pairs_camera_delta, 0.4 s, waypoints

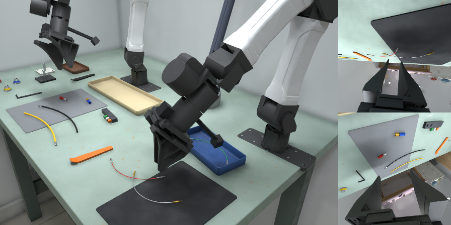R -350 -159 981, -12 99 -11, 71 1 -70, 75. L -18 112 641, -67 72 15, 28 43 -86, 29. Camera 1241, 0 -89 -47

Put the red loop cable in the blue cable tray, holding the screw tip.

L: position x=+7 y=+23 z=+16 rotation rx=+1.0 ry=+1.1 rz=-1.8
